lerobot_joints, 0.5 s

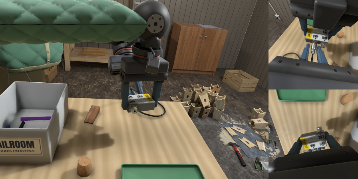R joints 95 24 -88 79 -88 94 82, 911 -41 107, 3 -2 -100, -45 -89 1, 75. L joints 69 30 -62 109 42 -78 -140, 862 -10 105, 69 -28 -67, -45 -89 -9, 25. Torso joints 522. Camera 1194 -401 372, -58 68 -44, 72 69 10
{"right_j1.pos": 95.4, "right_j2.pos": 23.6, "right_j3.pos": -88.2, "right_j4.pos": 78.5, "right_j5.pos": -88.3, "right_j6.pos": 94.5, "right_j7.pos": 82.0, "right_grip.pos": 68, "left_j1.pos": 69.2, "left_j2.pos": 29.8, "left_j3.pos": -61.9, "left_j4.pos": 108.9, "left_j5.pos": 41.5, "left_j6.pos": -78.3, "left_j7.pos": -140.3, "left_grip.pos": 23, "t1.pos": 521.9}

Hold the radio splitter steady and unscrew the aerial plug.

{"right_j1.pos": 95.5, "right_j2.pos": 23.6, "right_j3.pos": -88.2, "right_j4.pos": 78.4, "right_j5.pos": -88.2, "right_j6.pos": 94.5, "right_j7.pos": 81.9, "right_grip.pos": 56, "left_j1.pos": 81.7, "left_j2.pos": 25.9, "left_j3.pos": -84.9, "left_j4.pos": 110.0, "left_j5.pos": 14.5, "left_j6.pos": -95.4, "left_j7.pos": -155.5, "left_grip.pos": 23, "t1.pos": 521.1}
